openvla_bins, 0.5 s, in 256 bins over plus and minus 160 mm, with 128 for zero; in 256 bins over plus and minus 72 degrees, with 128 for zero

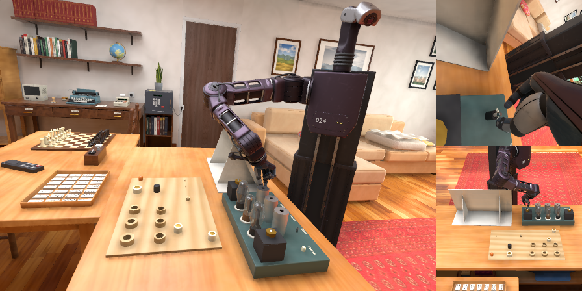R 167 148 872, 12 98 14, 57 -19 80, 8, tips 12 25 105, 13 54 105, 5 36 62, -8 34 56, -18 33 50. Base. Camera 1259, 8 -96 -28

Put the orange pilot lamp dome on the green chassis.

128 124 127 128 128 128 39 128 125 129 128 131 129 128 128 131 128 128 128 129 127 128 128 128 128
